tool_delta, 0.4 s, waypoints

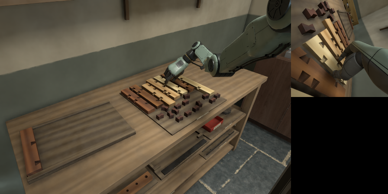R 159 595 1068, -30 89 34, -78 -3 -62, 28, tips 20 23 149, 20 89 150, 8 52 90, -14 48 80. Base. Camera 649, 0 56 83, 100 0 0

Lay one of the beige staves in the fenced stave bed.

R505499511500501500503t500497500i500502500m500500500r500500500 B500500500
